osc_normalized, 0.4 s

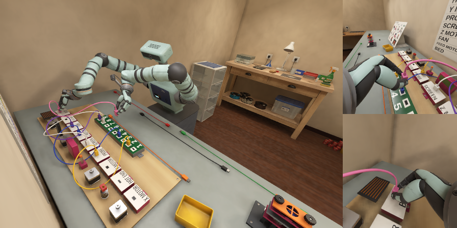R 721 -255 60, 57 -3 -82, -3 -100 1, 3, tips 15 28 104, 13 50 105, 6 38 53. L 578 116 164, 71 -1 -71, -1 -100 0, 4, tips 13 -27 104, 13 -50 105, 6 -37 53. Base. Camera 918 703 565, -68 -52 -51, -66 74 12

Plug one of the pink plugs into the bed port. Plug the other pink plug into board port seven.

[0.006, -0.001, -0.035, 0.003, 0.313, -0.011, 1.00, -0.001, 0.007, 0.000, 0.001, -0.004, -0.006, 0.000, 0.000, 0.000, 0.001, 0.003, -0.001, 0.000, 0.000, 0.000, 1.00, 0.000, 0.000, 0.000, 0.000, 0.000, 0.000, 0.000, 0.000, 0.000, 0.000, 0.000, 0.000]
